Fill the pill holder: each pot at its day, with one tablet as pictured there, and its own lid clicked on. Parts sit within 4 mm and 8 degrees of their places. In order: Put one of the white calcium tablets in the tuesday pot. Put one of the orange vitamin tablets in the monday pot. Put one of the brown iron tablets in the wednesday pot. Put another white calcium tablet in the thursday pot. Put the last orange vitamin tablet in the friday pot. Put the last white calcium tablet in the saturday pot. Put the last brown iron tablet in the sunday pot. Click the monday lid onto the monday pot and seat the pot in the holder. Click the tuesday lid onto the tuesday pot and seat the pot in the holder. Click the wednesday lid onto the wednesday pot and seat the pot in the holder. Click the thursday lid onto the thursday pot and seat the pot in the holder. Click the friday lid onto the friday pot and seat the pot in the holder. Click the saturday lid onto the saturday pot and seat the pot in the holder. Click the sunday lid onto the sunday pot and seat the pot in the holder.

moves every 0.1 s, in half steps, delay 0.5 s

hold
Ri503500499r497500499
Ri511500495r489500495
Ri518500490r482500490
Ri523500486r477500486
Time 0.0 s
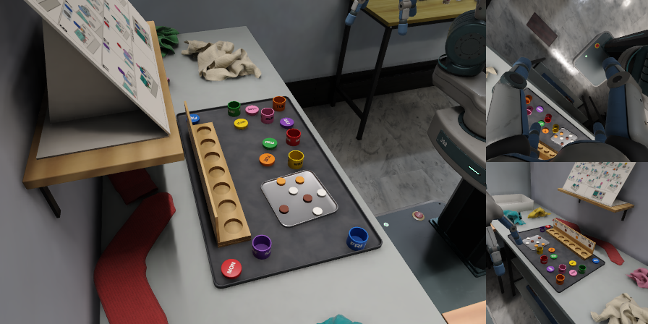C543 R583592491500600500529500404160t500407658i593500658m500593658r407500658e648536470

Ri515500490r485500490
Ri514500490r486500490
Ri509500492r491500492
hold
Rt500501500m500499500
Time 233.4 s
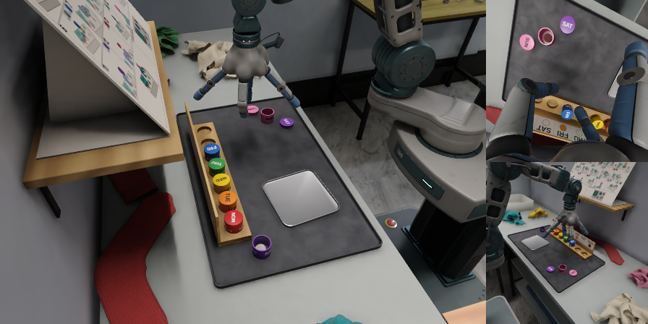C543 R495625439499600500487500401047t500467658i622500640m500533657r379500640e562541448

R543576535
R523574516
R510556507
R502532501
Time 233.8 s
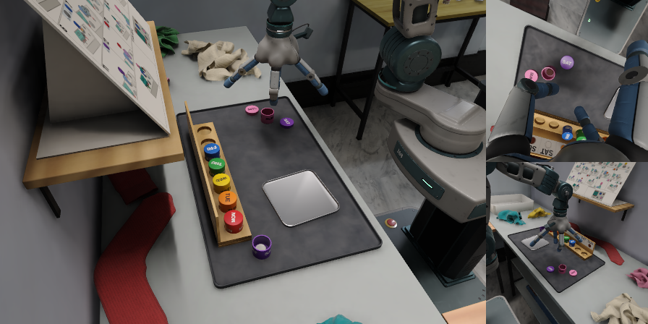C543 R514627453499600500486500401047t500467658i623500638m500533657r376500638e580537457

R500516500
hold
hold
hold
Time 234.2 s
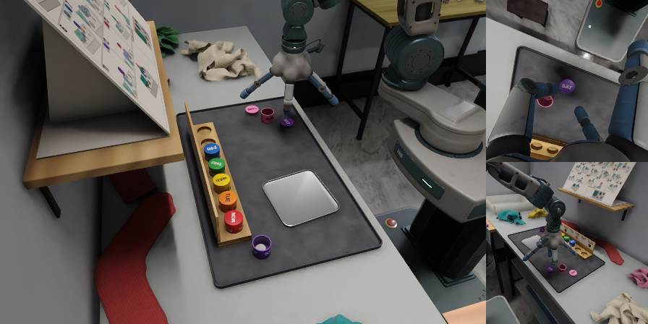C543 R522641460500600500486500401047t500467658i624500638m500533657r376500638e584537460

R500516500
R500532500
R500544500
R500544500
R500532500
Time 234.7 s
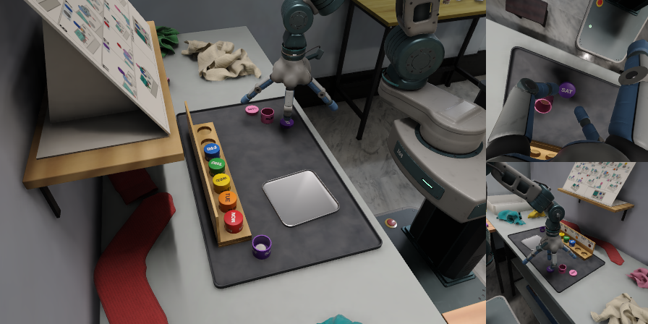C543 R522644460500600500486500401047t500467658i624500638m500533657r376500638e581538460

R500516500
R500506500
hold
hold
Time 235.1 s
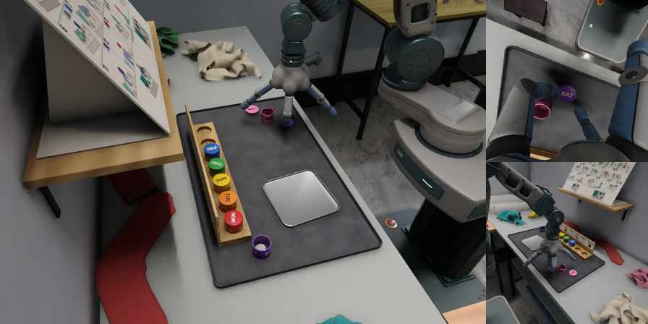C543 R522650460500600500486500401047t500467658i624500638m500533657r376500638e577539460

hold
Rt500505500m500495500
R500502500
Rt500505500m500495500
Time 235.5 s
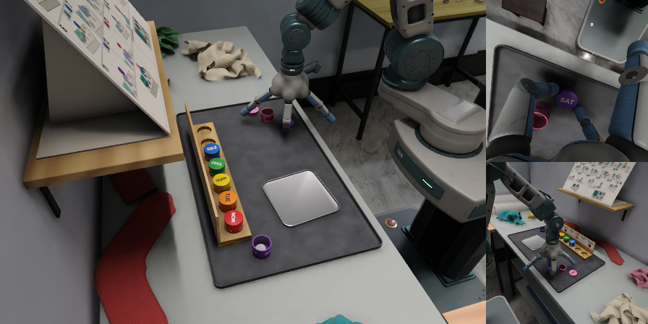C543 R522655460500600500486500401047t500467658i624500638m500533657r376500638e574540460

Rt500505500m500495500
Rt500505500m500495500
R500498500t500504498m500493497
R500486500t500513493i495500504m500479490r503500503
R500470500t500521488i493500506m500467480r506500505
